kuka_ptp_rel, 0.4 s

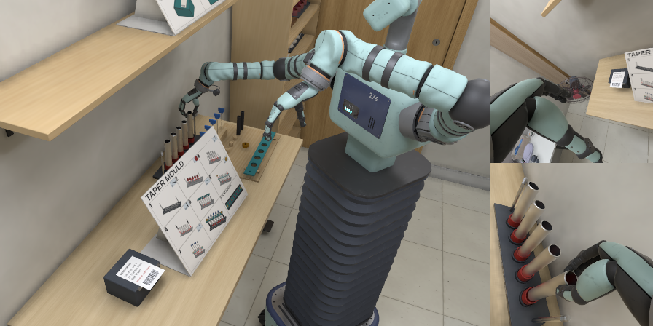R joints -13 59 20 82 82 -63 8, 342 -639 154, 1 1 -100, 97 -24 0, 18, tips 13 25 104, 17 56 105, 3 55 105. L joints 123 64 -86 108 122 -96 100, 440 113 551, 0 0 -100, -100 0 0, 81, tips 13 10 103, 18 -89 104, 3 -90 105. Torso joints 429. Base. Camera 949 743 1067, -43 -67 -61, -86 51 5

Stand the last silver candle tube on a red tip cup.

R: PTP_REL {A1 0.35, A2 -0.27, A3 -0.31, A4 -0.53, A5 -0.23, A6 0.32, A7 -0.45}
R: GRIP(3.0)
